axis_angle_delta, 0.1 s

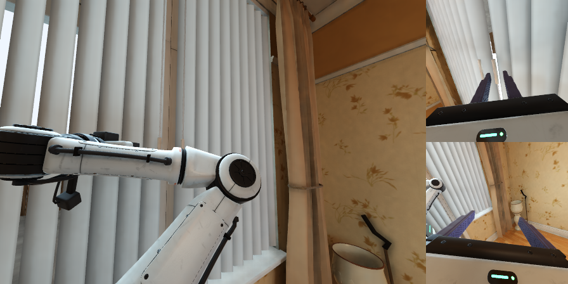R 328 -329 1140, 66 74 -15, 66 -66 -36, 128. L 186 565 1339, 65 76 0, -76 65 0, 36. Camera 118 73 1334, 55 83 9, 83 -55 0

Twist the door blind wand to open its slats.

right position: 0.0 0.0 0.0
left position: 1.5 1.3 0.4; rotation: 0.00 0.00 -1.00 1.0; gripper: 2.9
